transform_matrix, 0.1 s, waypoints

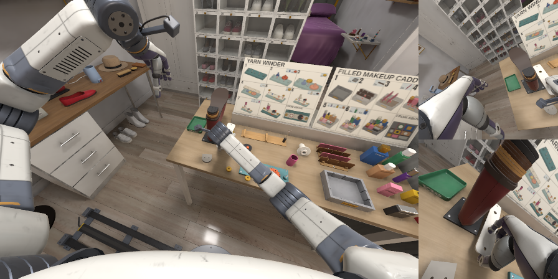R 603 -29 48, 3 -1 -100, 94 -33 3, 34, tips 15 13 124, 15 80 125, 6 45 63, -10 42 56, -22 41 51. L 565 191 385, 0 0 -100, -100 0 0, 96, tips 15 12 123, 21 -106 124, 4 -106 125, -13 -107 122, -28 -104 102. Base. Camera 129 5 611, 67 5 -74, 7 -100 0
right matrix: 0.327 0.944 0.032 0.603 0.945 -0.327 -0.008 -0.029 0.003 0.033 -0.999 0.048; gripper: 0.034; thumb: 0.015 0.013 0.124; index: 0.015 0.080 0.125; middle: 0.006 0.045 0.063; ring: -0.010 0.042 0.056; little: -0.022 0.041 0.051
left matrix: 0.001 -1.000 0.000 0.565 -1.000 -0.001 -0.001 0.191 0.001 0.000 -1.000 0.385; gripper: 0.096; thumb: 0.015 0.012 0.123; index: 0.021 -0.106 0.124; middle: 0.004 -0.106 0.125; ring: -0.013 -0.107 0.122; little: -0.028 -0.104 0.102
base: 0.000 0.000 0.000

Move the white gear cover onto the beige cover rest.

right matrix: 0.173 0.984 0.041 0.596 0.985 -0.172 -0.006 -0.065 0.001 0.041 -0.999 0.063; gripper: 0.020; thumb: 0.015 0.031 0.122; index: 0.017 0.062 0.123; little: -0.021 0.041 0.051
